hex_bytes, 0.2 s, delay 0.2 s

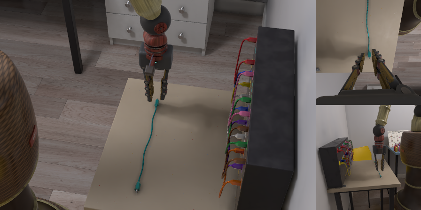R -12 1047 1036, 0 100 1, -99 0 17, 24. Camera 1878, -1 73 69, 100 1 0

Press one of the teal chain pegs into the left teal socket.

80280E82E7ED7FA7EFD0E
